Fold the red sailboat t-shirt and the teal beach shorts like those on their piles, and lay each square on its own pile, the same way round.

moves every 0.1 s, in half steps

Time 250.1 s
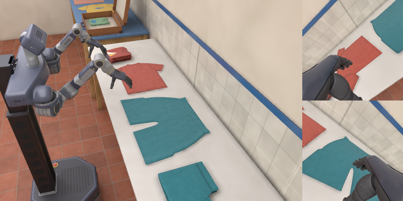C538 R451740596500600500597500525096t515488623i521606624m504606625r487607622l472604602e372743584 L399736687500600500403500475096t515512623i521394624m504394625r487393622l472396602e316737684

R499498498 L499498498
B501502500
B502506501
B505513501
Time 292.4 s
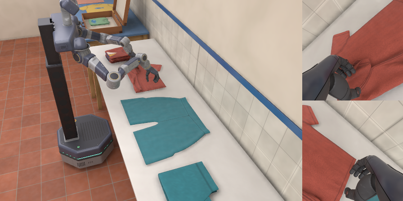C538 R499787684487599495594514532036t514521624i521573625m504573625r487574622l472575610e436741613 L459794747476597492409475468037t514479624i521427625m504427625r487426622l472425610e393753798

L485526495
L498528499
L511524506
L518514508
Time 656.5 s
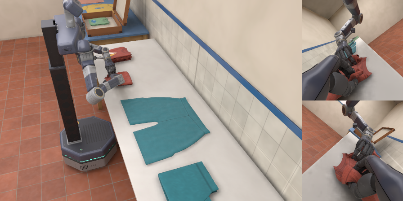C538 R423804694489593535470463588006t516542620i520562624m504565624r488563622l472565609e411752585 L412802723517585450472553580002t517458622i521440625m504442625r488447622l473446609e328765799

R497502503513500504500i500493499
R497502503515500505500t501508497i500492498m500496499r500498500l500498500
R497504501516498507500t501508497i500491498m500496499r500498500l501498500
R499504502515498505500t501509497m500496499r500498500l501498500
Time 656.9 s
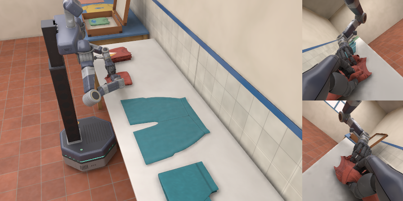C538 R423804695484587546471452583005t516542621i521561625m504563624r488561622l472562609e404758586 L412802723517585450472553580002t517458622i521440625m504442625r488447622l473446609e328765799

R500502500510500503500r500498500l500498500 L498500499
Rt501510497i500491497m500496499
Rr500498500l500499500
Ri499490497m500495499l500499500
Rt502510496r500498499l500498500
Ri499489497
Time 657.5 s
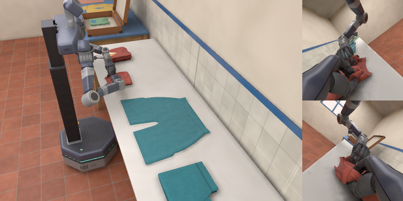C538 R423804695483586548472449581003t515543621i521561625m504562625r487558622l472559609e402760587 L412802723517585450472553580002t517458622i521440625m504442625r488447622l473446609e328765799

Rt502511496
Rm501495498r500499500
Ri500489496r500498500l500499500
Rt502512495m501494498
Ri499488496m500494498
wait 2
R498496499 L498496499
R498490499499502502500 L501492498
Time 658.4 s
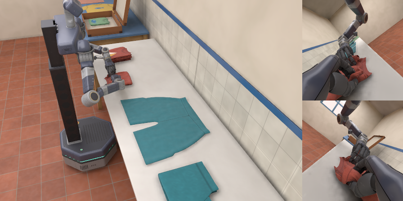C538 R423804695483586548472449581003t515543621i520561625m504561625r487557622l472558609e402760587 L412802723517585450472553580002t517458622i521440625m504442625r488447622l473446609e328765799

R498486499501504503500 L501488498499498502500
R500484500501504503500r500499500e500492494 L499486497499496502500
R498482499501504503500e502490494 L499484497497496501500e498492506
R498480499 L499484496497496501500
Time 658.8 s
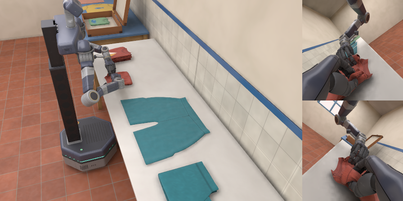C538 R423800695483585549475448582003t515543622i520560625m504561625r487556622l472558609e402758586 L412799723517585449470553579002t516458622i521440625m504442625r488447622l473446609e328764800

R501480498501504503500 L501484498497496501500
R500480500503504503500 L501484498497496501500
R498480499501504503500 L499484497499496502500
R498482499501504503500 L499486497499496502500
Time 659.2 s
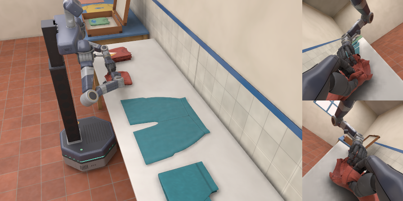C538 R423797695483584551478446582003t515543622i520560625m504561625r487556622l472558609e400757585 L413796722518584449467554577002t516458622i521440625m504442625r488447622l473446609e328763800

R500486500 L501488498
R500488500501502503500 L501490498497498501500
hold
hold
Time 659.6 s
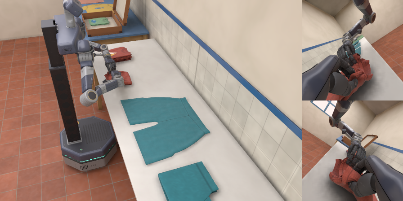C538 R424794695482584552481446582003t515543622i520560625m504561625r487556622l472558609e400756584 L413794722518584448465554576002t516458622i521440625m504442625r488447622l473446609e328763801

hold
hold
L498498499
R498498499
hold
hold
hold
hold
hold
R498500499
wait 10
Re482520509
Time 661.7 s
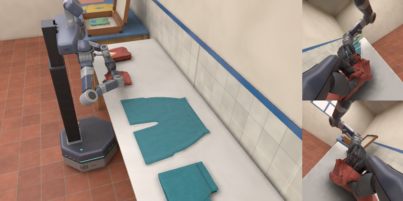C538 R424794695482584552481446582003t515543622i520560625m504561625r487556622l472558609e400756584 L413794722518584448465554576002t516458622i521440625m504442625r488447622l473446609e328763801

Re466538520
Rl500499500e460544527
Re463542530
R501496498499502502500 L500496500499496502500
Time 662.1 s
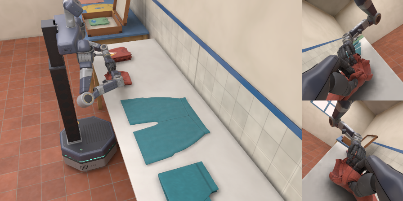C538 R423794695482584552481445582003t515543622i520560625m504561625r487556622l472557609e392765590 L413794722518584448465554576002t516458622i521440625m504442625r488447622l473446609e328763801

R501490498499506504500 L501490503497492503500
R501486498500510506500 L501486503496492505500
R501484498499510508500 L501486503496490505500
R503484499499510508500 L501484503496488505500
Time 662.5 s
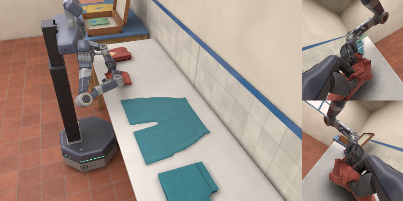C538 R424792694482583552487445583003t515543622i520560625m504561625r487556622l472557609e390765589 L414792722518583447459555573002t516458622i521441625m504442625r488447622l473446609e326762801

R505484497499512508500 L503484503496488507500
R505482497501514509500e492490491 L505482504494488506500
R504480499501514509500e492490491 L505482504494488506500i500513496
R507482498499514508500 L505480504493486508500
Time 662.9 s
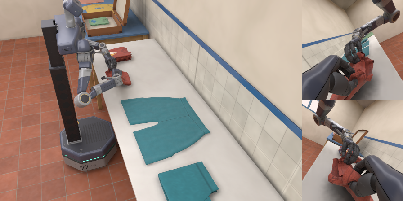C538 R426787694481582554500445583003t515543622i520560625m504561625r487556622l472557609e388763588 L415788723519582446449555566002t516458622i521441626m504442625r488447622l473446609e324761801

R509480499499514510500 L507480504493486508500
R506480500501514511500 L509482505495484509500i499513495r500501500
R508480501501516511500 L509482505495484509500
R508480501500516513500 L507480504493484508500
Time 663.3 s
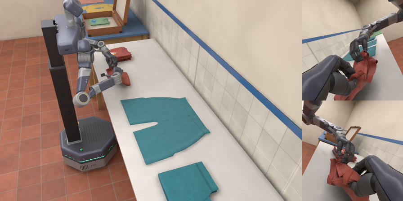C538 R428783694481580556514446583003t515543622i520560625m504561625r487556622l472557609e386762587 L417784724519581444438554557002t516459623i522441626m505442625r488447622l473446609e324758802

R510480501500516513500 L509480505492484510500
R512480502500516513500 L511480506491484510500e506482515
R512480502500516513500 L513478504491484510500e508482515
R514480502502516513500 L515478507491484510500
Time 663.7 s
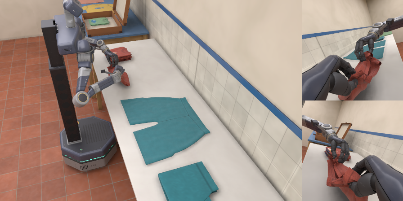C538 R430779695479578558530448580003t514543621i520560625m504561625r487556622l472557609e387760585 L420779725520578441427552545002t516459623i522442626m505442625r488447622l473446609e324755805

R516478503502516513500 L515480507491484510500
R518480504501516515500 L515480505490484511500
R518480504501516515500 L517480506490484511500
R520480504501516515500 L518482508490484511500
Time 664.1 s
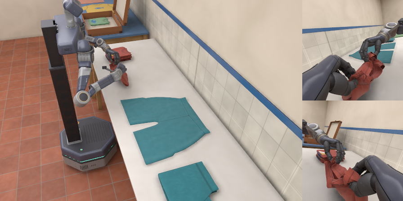C538 R435774696478575562545451575003t514543621i520560625m504561625r487556622l472557609e389758584 L424775727521576438418548532002t516459623i522442626m505442625r488447622l473446609e327751808

R522480505501516515500t503513495 L518482508490484511500
R520480504501516515500 L520480509490484511500e525466525
R522480503501516515500m500494498r500499500 L521478507489482509500
R522482505499516515500 L519480506490482511500
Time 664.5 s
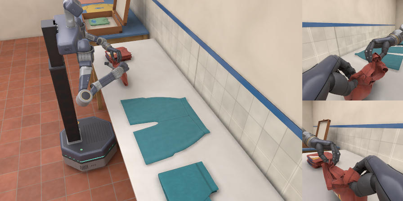C538 R440770697477572565559457568003t514543622i520560625m504561625r487556622l472557609e394755583 L429771728522572435412543518002t516459623i522442626m505442626r488447622l473446609e332745813

R522482505499516515500i500488496e534468486 L519482506490484511500
R522482505498516514500 L523484507492484512500
R525484506496516513500 L524484510495484515500
R527486509496516513500m501493497 L526484511495484515500
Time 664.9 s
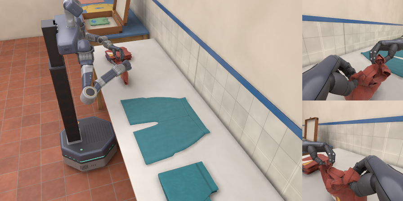C538 R444767699477571566570464562002t514543622i521559625m504561626r487556622l472557609e403747580 L433767730523571433407536506002t515459623i522442625m505442625r488447622l473446609e335751811

R527486509498516514500 L529486509495484515500
R527486509497516516500 L527486509496484513500
R525484506495516515500 L524484510496484513500
R523484507496516513500 L522484509496484513500t502484493e539506502
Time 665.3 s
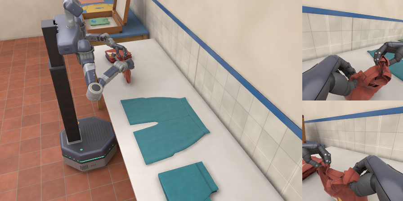C538 R452764701477571567581476554002t514543622i521559625m504561626r487556622l472557609e412741580 L441764732523571433403524492002t515459623i522442625m505442626r488447622l473446609e342757809

R521482507496514511500 L521484507496486513500e542500505
R517480506496514511500 L517482506496488511500
R515480507496512511500 L515478507497488510500
R510476508496510511500 L510474508497490510500
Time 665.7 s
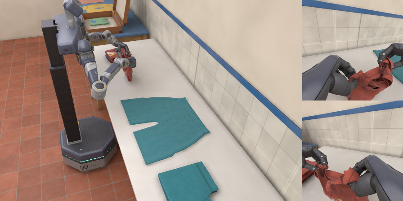C538 R456760703477570567588485546002t514543622i521559625m504561626r487556622l472557609e419740583 L445760734523571434403515482002t515459623i522442625m505441626r488447622l473446609e351757810

R508472507497510510500e531476508 L508472507498490508500
R506468506496508507500e531474508 L506468506498492508500
R506466508496508507500e531476508 L506466508496492507500
R504466508498508506500r500499500e528474511 L505466510498492506500
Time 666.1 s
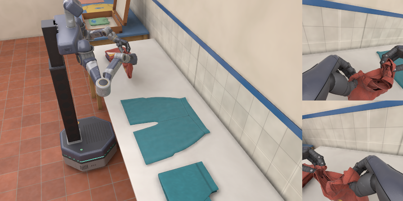C538 R458753704477571567591492540002t514543622i521559625m504561626r487556622l472557609e426734585 L447753735523571433404508475002t515459623i522442625m505441626r488447622l473446609e357753812

R502466507498506506500 L503466509498494506500
R502468507498506506500 L502468507498494506500
R502470507498506506500 L500470506498494506500
R499478504499504504500 L499478504499496504500
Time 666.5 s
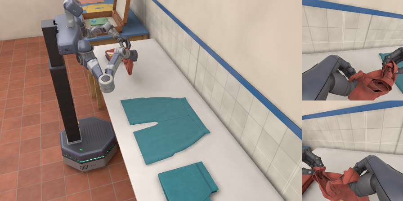C538 R459746706477571567593497535002t514543622i521559625m504561626r487555622l472557609e431729587 L448746737523571433405503470002t515459623i522442625m505441626r488447622l473446609e362747815

hold
hold
hold
hold
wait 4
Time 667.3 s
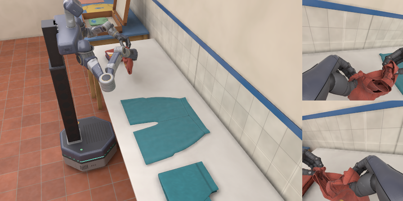C538 R459745706477571567594497535002t514543622i521559625m504561626r487555622l472557609e431728587 L448745737523571433405503470002t515459623i522442625m505441626r488448622l473446609e363746815

hold
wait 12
B498505502
B495514504
B492525508
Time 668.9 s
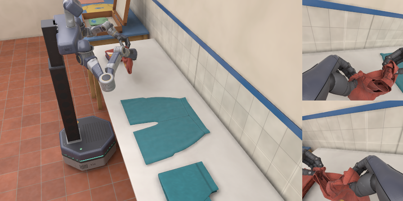C538 R457745709476570567593497536002t513543622i521559625m504561626r487555622l472557609e430728590 L446745740523571434405503469002t515459623i522442625m505441626r488447622l473446609e360746817

B489535511
B485543514
R496498505 B482550516
B481556518
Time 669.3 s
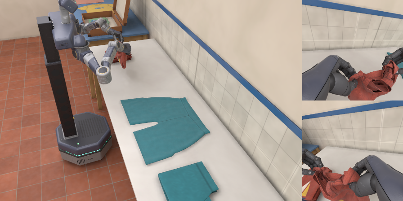C538 R442745732473571566592497540002t514543622i521559625m504561626r487555622l472557609e423728608 L430745762527571435407503465002t514459623i522442625m505441626r488447622l473446609e343746832

B480560519
B479561519
B478561520
B479559519
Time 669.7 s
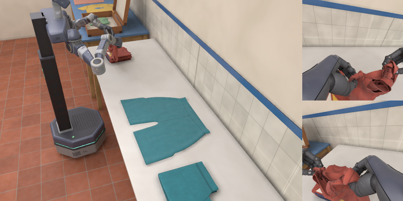C538 R422745760470571564589497545002t514543622i521559625m504561626r487555622l472557609e409728635 L407745789531571436409503459002t514459623i522442625m505441626r488447622l473446609e317746854

B481555518
L499498497 B483550516
B485543514
B488535511
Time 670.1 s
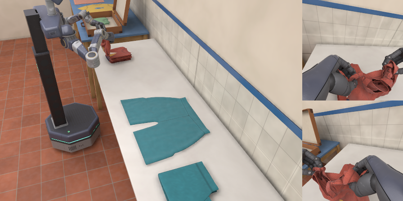C538 R406745779467571562587497549002t514542622i521559625m504561626r487555622l472557609e397728656 L390745808533571438411503455002t514459623i522442625m505441626r488448622l473446609e294746870

B492525508
B495515505
hold
hold
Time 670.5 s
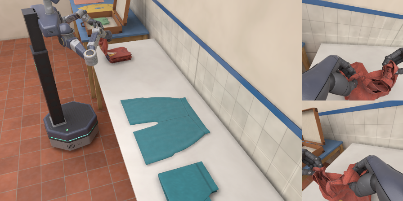C538 R399745785466571562586497551002t514542622i521559625m504561626r487555622l472557609e393728663 L383745814534571438411503454002t514459623i522442625m505441626r488448622l473446609e286746876

hold
hold
hold
hold
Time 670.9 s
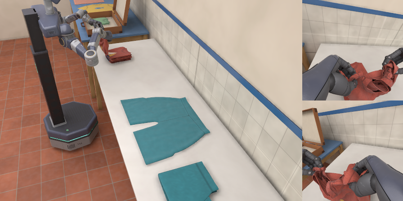C538 R400745785466571562586497551002t514542622i521559625m504561626r487555622l472557609e393728663 L384745814534571438411503454002t514459623i522442625m505441626r488448622l473446609e286746875

hold
hold
hold
hold
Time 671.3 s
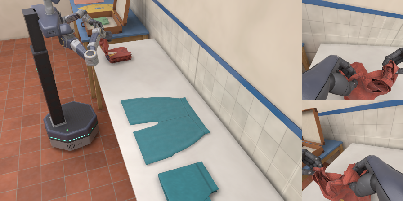C538 R400745785466571562586497551002t514542622i521559625m504561626r487555622l472557609e393728663 L384745814534571438411503454002t514459623i522442625m505441626r488448622l473446609e286746876

hold
R498510499499502502500 L493510496499498502500
R499522497 L488522493
R502528496499504502500 L488528493499498502500
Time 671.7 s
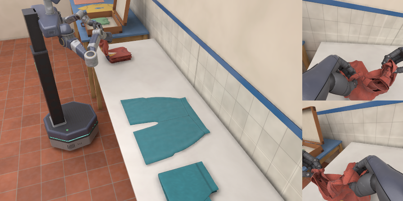C538 R400748785466571562587498550002t514542622i521559625m504561626r487555622l472557609e392730663 L382749813534571438412502453002t514459623i522442625m505441626r488448622l473446609e285748875

R502530496498504504500 L488528493498496504500
R504528497498504504500 L489526494498496504500
R505524498496506503500 L493522496498496504500
R507518499495508504500 L496518498497494505500
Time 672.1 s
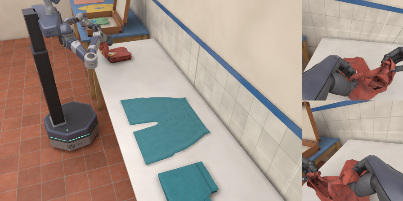C538 R401754785466571562589502546002t514542622i521559625m504561626r487555622l472557609e392734663 L381754812534571438413498450002t514459623i522442625m505441626r488448622l473446609e283753872

R508512502496508507500 L500512500496492507500
R512508504495510509500e514490512 L505508503495492509500
R513506505494512511500l500499500 L510506507497490510500
R516504508494512511500 L517504511496488512500e528484511
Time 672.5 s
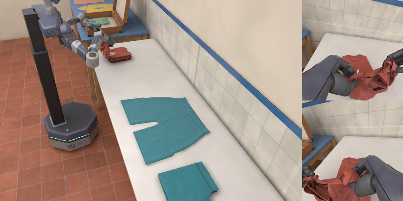C538 R404756786466570562592510539002t514542622i521559625m504561625r487555622l472556609e394733665 L383756813534571438417491444002t514459623i522442625m505441626r488448622l473446609e286753873

R519502510494512508500 L522502514494488511500e531482510
R521502511493512510500 L526502516494486511500
R521502511493512512500 L527502517494486511500
R521502511494514511500 L529502518494486511500
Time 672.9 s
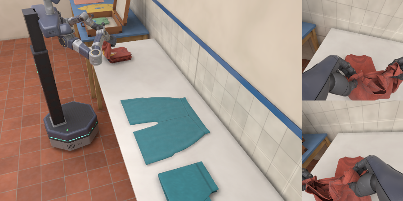C538 R409757789466570562594520529002t514542622i521559625m504561625r487555622l472556609e399731671 L389757817534571438425481437002t514459623i522442625m505441626r488448622l473446609e293749874

R523504512494514511500 L529504518493486512500
R523506512492514511500t504514494 L527506517493486512500
R521506511492514511500 L524506515494486511500e529484502
R519508510494514511500 L522508514494486511500
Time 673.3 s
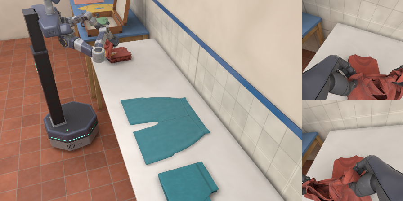C538 R414759791466571562594528519002t514542622i521559625m504561625r487555622l472556609e403729677 L395758820534571438433472431002t514459623i522442625m505441626r488448622l473446609e300747874

R518510509494514511500 L522510514493486512500
R520512509492514511500e516486525 L523512512495486513500
R520512509492514511500 L523514512495486513500
R519514510492514511500 L522514514493486512500
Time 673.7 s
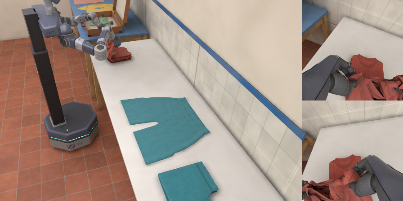C538 R419762794466571562592538506002t513543622i521559625m504560625r487555622l472556609e406727682 L401762823533571438445462426002t514459623i522442625m505441626r488448622l473446609e306745874

R519516510492514511500 L522514514493486512500
R518516509492514511500 L522514514496486512500
R518516509492514511500 L520516513496486512500
R518516509494514511500 L518516512493486512500e526490494
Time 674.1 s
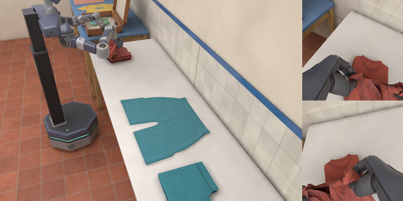C538 R424766796466572561588546494002t513543622i521559625m504560625r487555622l472556609e409726688 L406766826533572439457454423002t513459623i522443625m505441626r488448622l473446609e312744872

R516514508494514511500 L517516511493484512500e522488496
R514514508492514511500 L517514511496486512500
R513514505492514511500 L515514510496486512500
R513514505493514510500 L513514509496486512500
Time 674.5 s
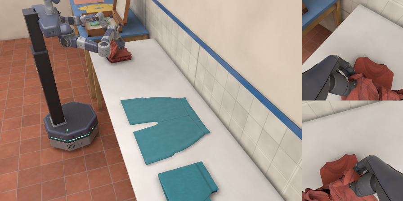C538 R427769798467572561583553482002t513542622i521559625m504560625r487555622l472556609e411726694 L410769829533572439470447421002t513459623i522443625m505441626r488448622l473446609e317742871

R511514506493514510500 L513514509496486512500
R511514506493514510500 L514512508496486512500
R511514506493512510500 L511512508496488512500
R512514504494512508500e506492523 L510512507497488510500
